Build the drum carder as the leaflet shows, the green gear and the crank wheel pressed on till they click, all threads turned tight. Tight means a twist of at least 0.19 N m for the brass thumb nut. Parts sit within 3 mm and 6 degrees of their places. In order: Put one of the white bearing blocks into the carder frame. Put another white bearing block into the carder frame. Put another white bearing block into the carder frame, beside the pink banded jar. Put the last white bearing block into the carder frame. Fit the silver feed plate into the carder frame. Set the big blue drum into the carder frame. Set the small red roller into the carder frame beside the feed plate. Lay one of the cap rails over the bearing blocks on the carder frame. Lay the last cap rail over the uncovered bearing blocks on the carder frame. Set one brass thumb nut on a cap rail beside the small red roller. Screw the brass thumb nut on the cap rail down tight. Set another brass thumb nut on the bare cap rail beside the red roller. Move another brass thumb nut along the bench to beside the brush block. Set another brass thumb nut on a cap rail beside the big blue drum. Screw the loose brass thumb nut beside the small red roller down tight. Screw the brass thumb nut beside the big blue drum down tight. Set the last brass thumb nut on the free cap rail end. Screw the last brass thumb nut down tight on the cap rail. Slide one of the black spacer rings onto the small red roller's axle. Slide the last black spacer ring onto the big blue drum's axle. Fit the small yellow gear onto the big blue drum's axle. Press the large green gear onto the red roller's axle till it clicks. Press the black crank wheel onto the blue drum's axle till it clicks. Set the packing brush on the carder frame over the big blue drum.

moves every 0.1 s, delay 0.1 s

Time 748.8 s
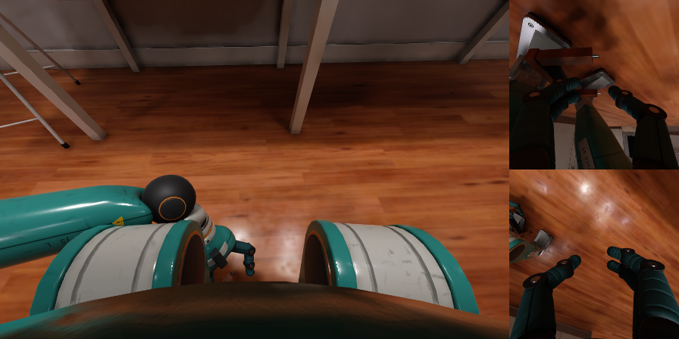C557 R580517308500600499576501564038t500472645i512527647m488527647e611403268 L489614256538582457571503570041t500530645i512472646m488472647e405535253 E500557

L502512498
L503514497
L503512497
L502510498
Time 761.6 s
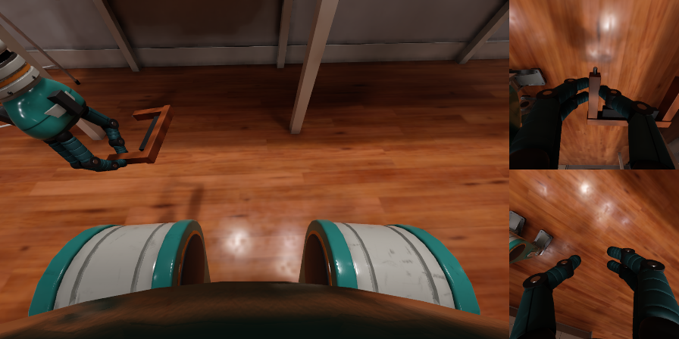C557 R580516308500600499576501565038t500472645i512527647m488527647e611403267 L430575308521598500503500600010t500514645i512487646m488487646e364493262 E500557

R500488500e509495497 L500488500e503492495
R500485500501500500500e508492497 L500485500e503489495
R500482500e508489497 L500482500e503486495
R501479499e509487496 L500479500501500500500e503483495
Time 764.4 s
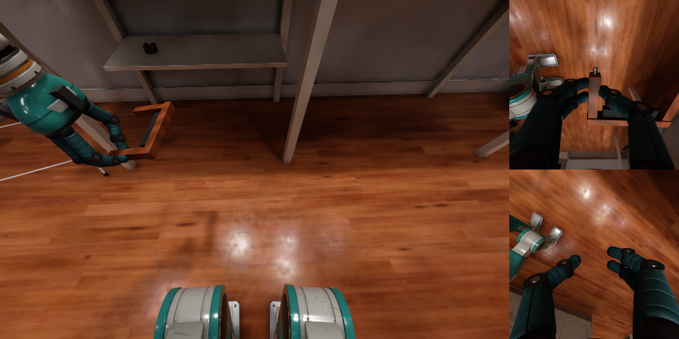C557 R580515309500600500577500564038t500472645i512527647m488527647e624421260 L430574310521598501503499600010t500514645i512487646m488487646e370500255 E500557

R500480500e495473499 L500479500e501481498
R500479500e495474499 L500479500e501480498
R500477500e495472498 L500478501501500500500e501479499
R500480500e494472499 L500480501e501480499
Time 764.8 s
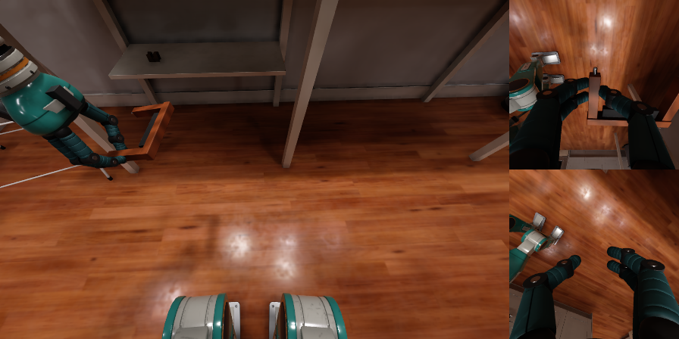C557 R580515308500600500577500564038t500472645i512527647m488527647e622418259 L430574309521598501503498600010t500514645i512487646m488487646e370501253 E500557

R500482500e494473500 L500481501e502481498
R500479500501500500500e494471499 L500478501e502479498
R500476500e492469498 L500476501e502477498
R500478500e491469500 L500478500e503478498
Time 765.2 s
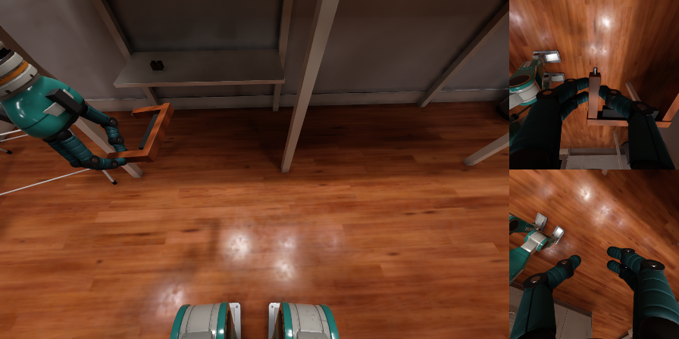C557 R580516307500600501577499564038t500472645i512527647m488527647e619417257 L430575308521598501503498600010t500514645i512487646m488487646e371503251 E500557

R500479500e490469501 L500479500e503478497
R500478500e489468500 L500477500e503477497
R500478500e489469500 L500478500e504478496
R500479499e488470499 L500479500t500470483m500525487e505478496
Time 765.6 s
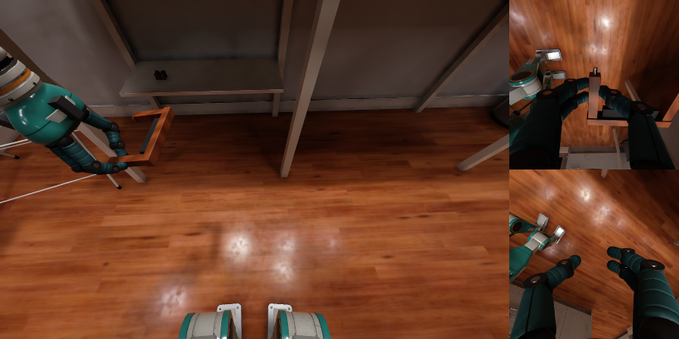C557 R580518306500600501577499564038t500472645i512527647m488527647e614414256 L430577306521598501503498600010t500514645i512487646m488487646e373504249 E500557

R499480500e487471499 L500480500e505478496
R499483500e486474500 L500483499e506480495
R500487499e486477501 L500486498e507482494
R500491499499500501500e488484500 L500490498e506486495
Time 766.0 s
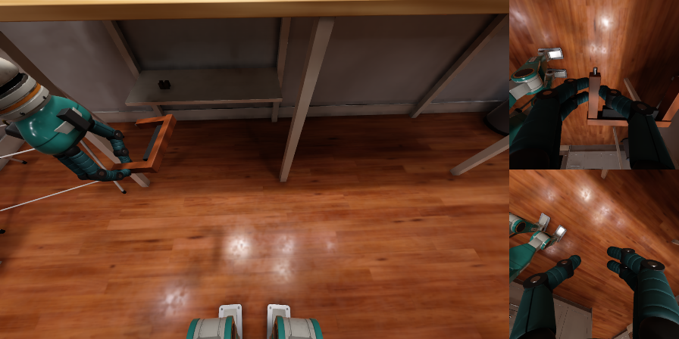C557 R580524304500600501577499564038t500472645i512527647m488527647e608416255 L430583305521598501503498600010t500514645i512487646m488487646e375509246 E500557

R500494499e493492500 L500495497e504491497
R500498500499500500500 L500499497499500500500e502496499
R500499500 L500499499499500500500
R500500500
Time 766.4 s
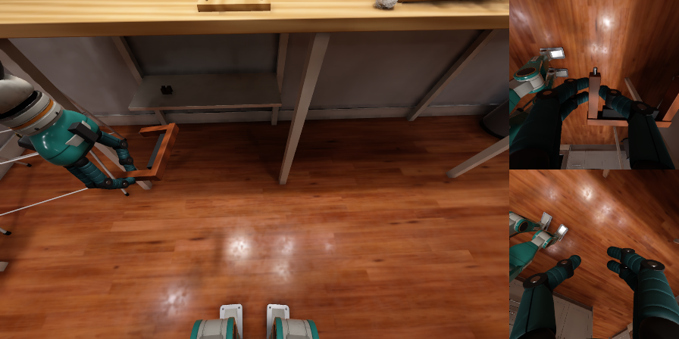C557 R580527304500600499577501564038t500472645i512527647m488527647e606417256 L430586303521598499503500600010t500514645i512487646m488487646e377510245 E500557

R500499500500500500500
hold
hold
hold
R500498501
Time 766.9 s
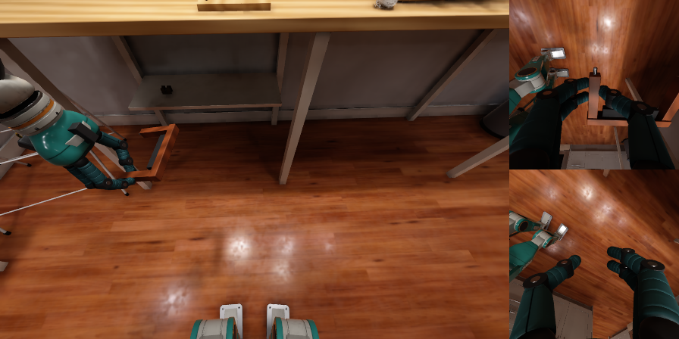C557 R580527304500600499577501564038t500472645i512527647m488527647e606417256 L430585303521598499503500600010t500514645i512487646m488487646e376509245 E500557

R500497501501500500500
R500495502502501500500
R500493504503501500500
R500491505503501500500
